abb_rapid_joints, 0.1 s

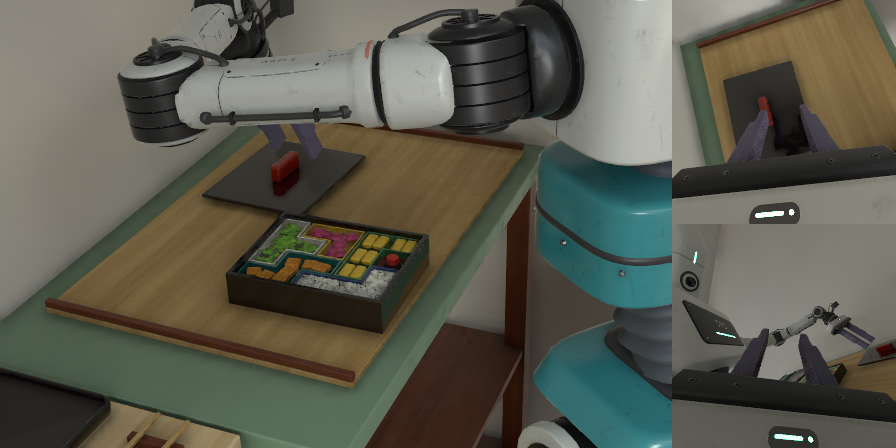R joints -28 6 22 132 -53 82 -32, 262 -117 257, 22 89 39, 77 9 -63, 51. L joints 78 54 -82 87 -83 62 -30, 569 225 87, 24 -41 -88, -86 -50 0, 53. Torso joints 404. Base. Camera -769 734 748, 81 -34 -49, -42 -91 -5
T_ROB_R: MoveAbsJ [-28.4,5.9,21.5,132.2,-52.6,82.1,-32.2], vmax, fine, tool0;
T_ROB_R: g_MoveTo 50.5;
T_ROB_L: MoveAbsJ [77.9,53.7,-82.4,87.5,-83.3,62.1,-30.2], vmax, fine, tool0;
T_ROB_L: g_MoveTo 53.4;
Set_torso [404.4];
Set_base [0.0,0.0,0.0];

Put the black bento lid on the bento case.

T_ROB_R: MoveAbsJ [-28.4,5.8,21.5,132.1,-52.5,82.1,-32.2], vmax, fine, tool0;
T_ROB_L: MoveAbsJ [76.5,49.7,-81.9,80.2,-84.3,58.4,-27.8], vmax, fine, tool0;
